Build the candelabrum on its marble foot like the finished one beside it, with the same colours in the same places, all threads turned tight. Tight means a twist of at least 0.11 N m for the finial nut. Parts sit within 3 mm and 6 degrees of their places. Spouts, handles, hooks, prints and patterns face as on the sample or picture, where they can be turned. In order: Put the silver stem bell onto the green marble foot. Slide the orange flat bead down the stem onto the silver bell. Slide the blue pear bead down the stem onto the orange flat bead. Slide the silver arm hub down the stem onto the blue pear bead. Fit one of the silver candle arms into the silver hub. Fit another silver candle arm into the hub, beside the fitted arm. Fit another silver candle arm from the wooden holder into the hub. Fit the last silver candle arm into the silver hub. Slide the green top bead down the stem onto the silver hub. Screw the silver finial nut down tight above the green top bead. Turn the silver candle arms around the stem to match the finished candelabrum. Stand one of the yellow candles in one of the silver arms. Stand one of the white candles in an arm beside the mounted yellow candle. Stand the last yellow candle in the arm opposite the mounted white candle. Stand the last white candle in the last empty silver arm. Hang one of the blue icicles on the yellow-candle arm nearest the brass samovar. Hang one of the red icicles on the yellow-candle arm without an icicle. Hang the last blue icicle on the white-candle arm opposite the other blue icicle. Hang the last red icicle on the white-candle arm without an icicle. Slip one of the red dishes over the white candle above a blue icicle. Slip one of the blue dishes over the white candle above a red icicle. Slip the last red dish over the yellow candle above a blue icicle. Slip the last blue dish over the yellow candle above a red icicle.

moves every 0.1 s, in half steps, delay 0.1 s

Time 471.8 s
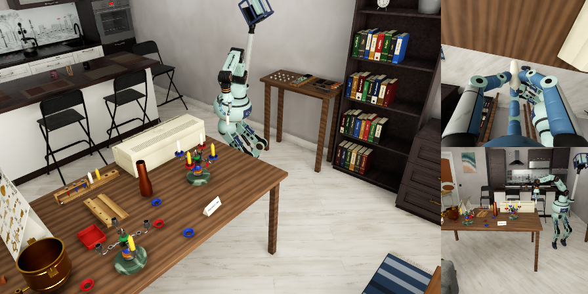C531 R502730739500600500454500589014t500486646i513508646m486508646e522659823

B529502483
B533502481
B537502478
B541502475
B544502473
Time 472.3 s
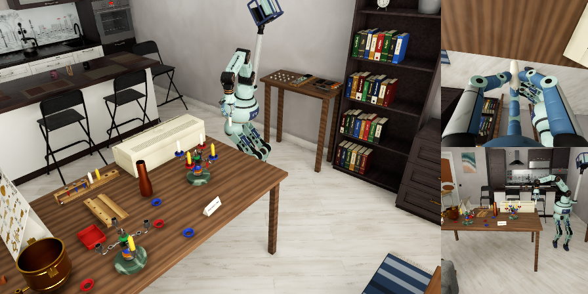C531 R506730733500600500461501592014t500486646i513508646m486508646e532659816

B547502472
B551502470
B554502468
B556502467
B560502464
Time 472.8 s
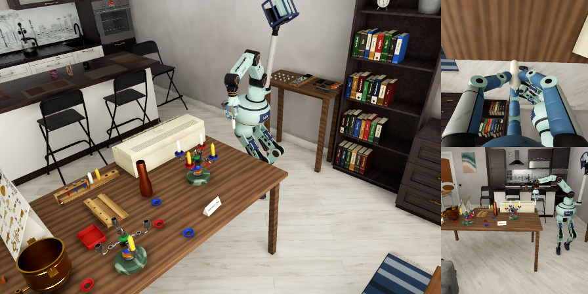C531 R512730722500600500473500596014t500486646i513508646m486508646e550659799

B562502463
B565502462
B566502461
B569502459
B569502458
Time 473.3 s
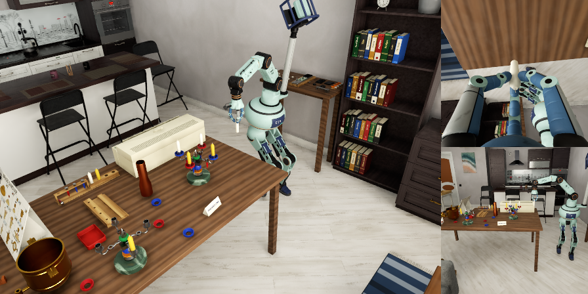C531 R517730709500600500486500599014t500486646i513508646m486508646e563659783

B572502457
B573502456
B574502456
B575502455
B575502456
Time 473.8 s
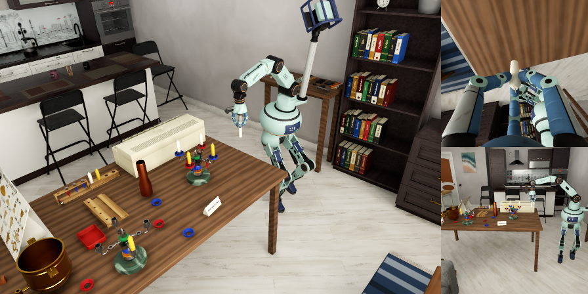C531 R521730692500600500502500600014t500486646i513508646m486508646e578659758

B576502455
B576502455
B575502455
B576502454
B574502455
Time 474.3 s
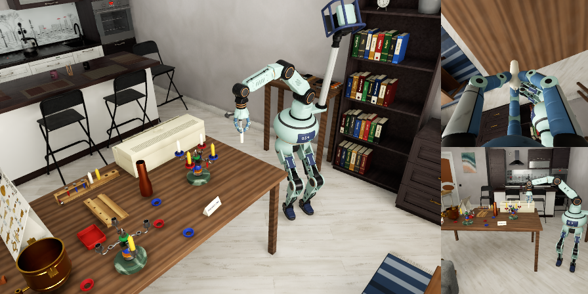C531 R522730675500600499519500598014t500486646i513508646m486508646e589659730

B574502456
B574503457
B572503457
B569502458
B568502459
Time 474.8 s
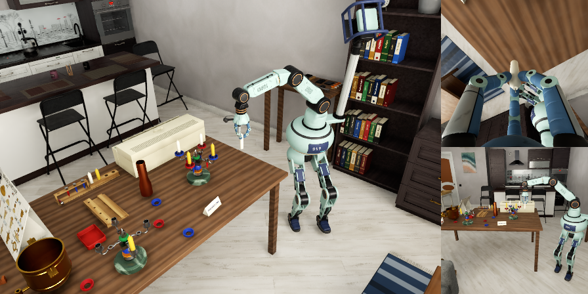C531 R520730657500600500535500594014t500486646i513508646m486508646e595659701

B567502461
B565502462
B562502463
B560502464
B557502466
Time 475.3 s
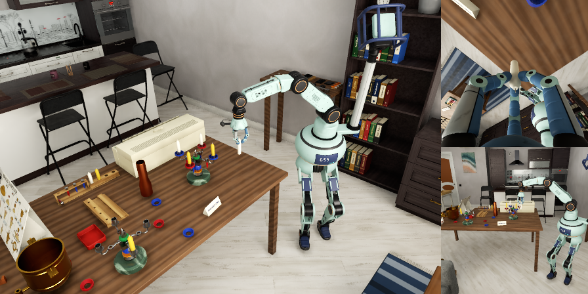C531 R516730643500600500549500587014t500486646i513508646m486508646e597659674

B554502467
B552502469
B548502472
B544502474
B540502476
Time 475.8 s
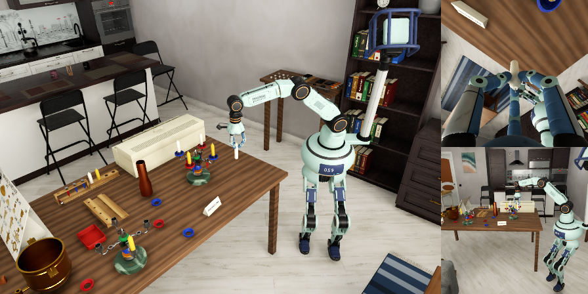C531 R510731631500600500559500581014t500486646i513508646m486508646e594659649

B537502478
B534502480
B530502482
B526501484
B522501487
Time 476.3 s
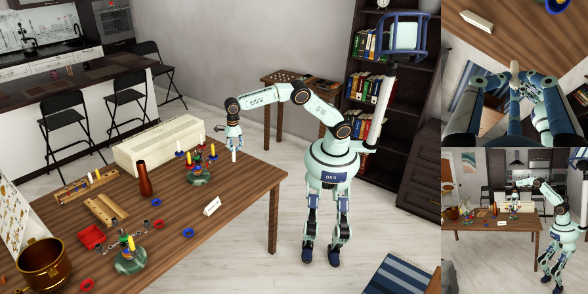C531 R507731624500600500564500576014t500486646i513508646m486508646e592659638

B517501490
B513501492
B509501494
B505500497
B504499496
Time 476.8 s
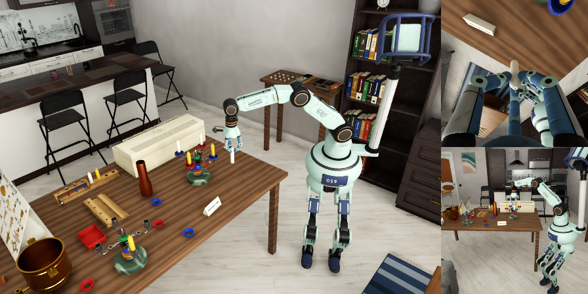C531 R505730622500600500567500574014t500486646i513508646m486508646e591659632

B512497487
B526494473
Ri483493491m517491491 B539489459
B550486448
B556484442
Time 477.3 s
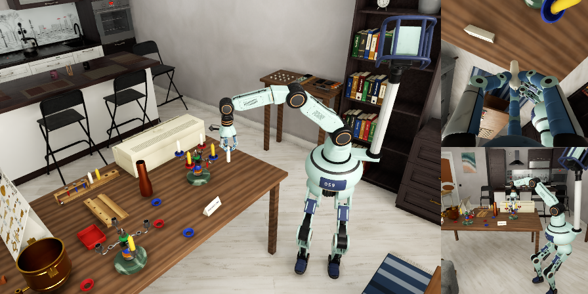C531 R498730625500600499574501568014t500486646i513508646m486508646e585659628

B558483439
B555483441
B549485447
B539488458
B527492471
